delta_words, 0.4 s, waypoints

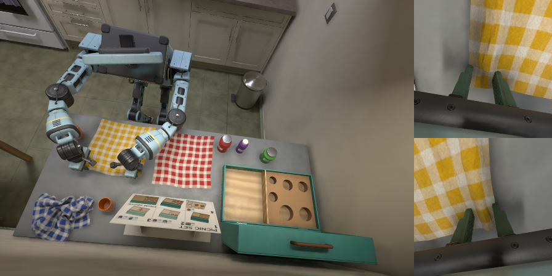R -488 1098 329, 0 100 0, -14 0 -99, 32. L -233 1098 300, 0 100 0, 13 0 99, 33. Base. Camera 1111, 12 90 43, 99 -13 0

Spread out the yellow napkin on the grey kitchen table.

R right 1 down 4 away 7 tipaway 0 close 11 L down 3 away 7 tipaway 0 close 12 B500500500
